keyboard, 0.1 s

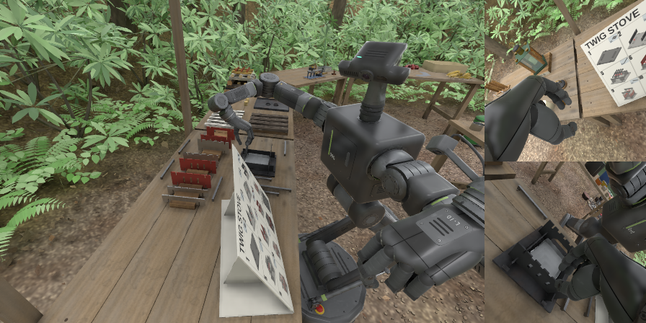R 24 517 923, 7 99 -9, 100 -7 4, 15, tips 15 32 125, 21 62 126, 4 61 125, -13 62 121, -28 64 109. L 227 321 182, 0 100 0, 98 0 18, 30, tips 15 -24 124, 24 -70 125, 6 -70 125, -10 -40 66, -22 -39 60. Base. Camera 644, 2 56 83, 100 -4 0

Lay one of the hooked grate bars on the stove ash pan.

R> a1 r1 s2 i1 j1 L> s1
